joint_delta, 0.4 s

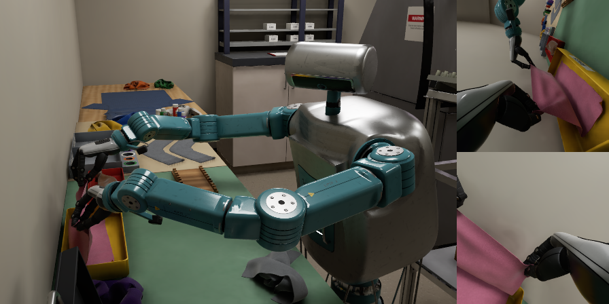R joints 93 33 -67 79 38 -54 48, 763 -183 141, 42 10 -90, 90 4 42, 0, tips 14 41 125, 24 49 125, 3 50 126. L joints 94 19 -70 56 96 -37 -63, 765 46 121, 62 -16 -76, -15 93 -33, 0, tips 16 -44 122, 21 -54 125, 4 -53 125. Torso joints 192. Base. Camera 701 1020 589, -27 -91 -31, -96 28 0

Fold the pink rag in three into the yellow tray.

R478528497561477487536501t504522491i495486494m502493496 L494527482555478493567501t502486494i499511496m500504497 B500500500
